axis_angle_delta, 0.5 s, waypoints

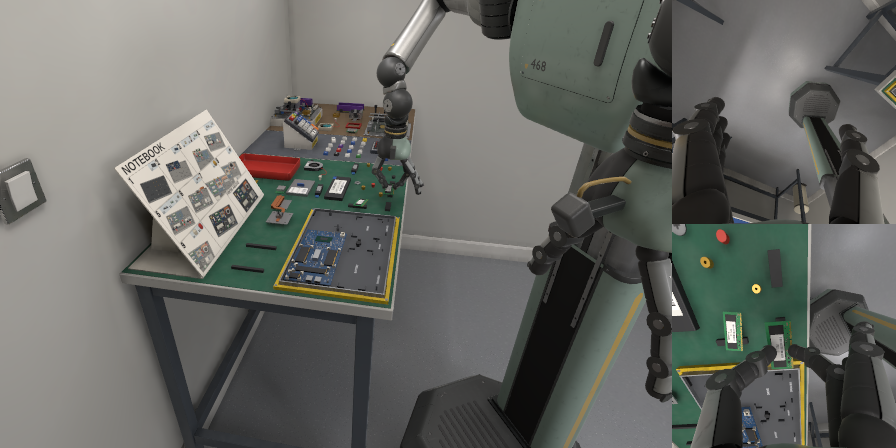R 196 -443 80, 0 0 -100, -86 51 0, 12, tips 0 -18 144, 23 84 143, 0 12 145, -23 78 145. L 396 361 359, 0 0 -100, 1 -100 0, 126, tips 0 76 145, 23 -74 147, 0 -74 147, -23 -74 147. Base. Camera 715 550 620, -28 -81 -52, -94 33 0

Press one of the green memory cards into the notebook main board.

right position: 0.0 0.3 0.2; rotation: -0.99 -0.09 0.08 0.1; gripper: 0.0; thumb: 0.0 0.6 -0.2; index: 0.0 0.5 -0.3; middle: 0.0 -0.8 -0.3; ring: 0.0 0.0 0.0
left position: -0.1 0.4 -0.1; rotation: -0.96 -0.27 0.02 0.2
base: 0.7 -2.0 0.0
